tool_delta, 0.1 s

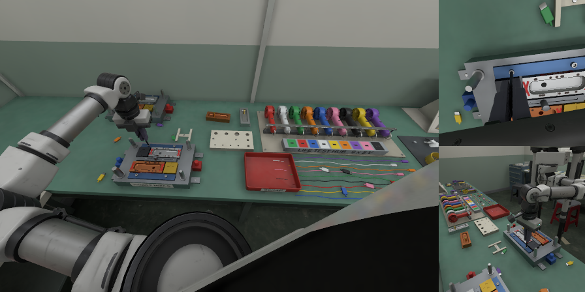R -301 480 419, 0 100 0, 100 0 6, 4. Base. Head -22 52. Camera 585, 0 79 62, 100 0 0

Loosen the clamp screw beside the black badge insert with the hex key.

R501501500500500442496 B500500500
